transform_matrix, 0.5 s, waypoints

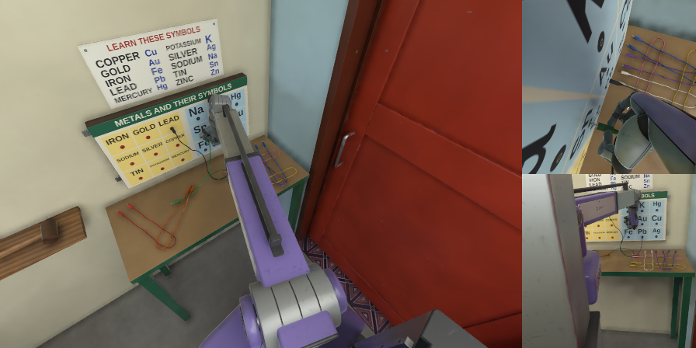R 760 -255 186, 50 62 -60, -15 -62 -77, 0, tips 18 36 104, 20 57 104, 7 32 71, -8 29 64, -17 31 57. Base. Camera 13 115 855, 48 -46 -74, -69 -72 0
matrix: 0.852 -0.155 0.500 0.760 -0.478 -0.621 0.621 -0.255 0.215 -0.768 -0.603 0.186; gripper: 0.000; thumb: 0.018 0.036 0.104; index: 0.020 0.057 0.104; middle: 0.007 0.032 0.071; ring: -0.008 0.029 0.064; little: -0.017 0.031 0.057
base: 0.000 0.000 0.000

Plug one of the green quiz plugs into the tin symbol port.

matrix: 0.852 -0.154 0.501 0.763 -0.478 -0.621 0.621 -0.256 0.215 -0.768 -0.603 0.186; thumb: 0.018 0.042 0.100; index: 0.021 0.049 0.099; ring: -0.009 0.030 0.063; little: -0.016 0.031 0.058
